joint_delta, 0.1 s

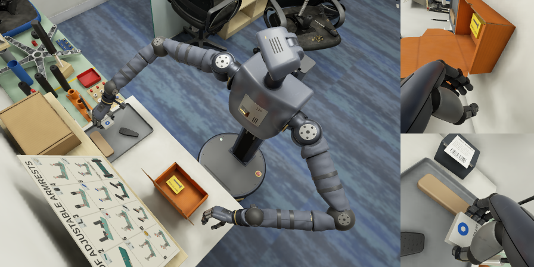R joints 68 73 -90 69 98 -31 -11, 567 -556 825, 0 0 -100, 100 4 0, 53, tips 16 11 124, 21 79 125, 4 80 125, -13 79 122, -27 76 109. L joints 62 65 -89 112 -116 18 132, 533 196 857, 67 -1 -74, -2 100 -4, 23, tips 15 -28 124, 21 -66 125, 4 -66 126, -12 -67 122, -28 -70 110. Torso joints 679. Base. Camera 722 204 2015, -36 -28 -89, -71 70 7

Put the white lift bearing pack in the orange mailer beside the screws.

R546524474604380481650485t500512498i500493499m500497499r500498500l500500500 L499499500499500499500501t500500500i500500500m500500499r500500500l500500500 B500500500
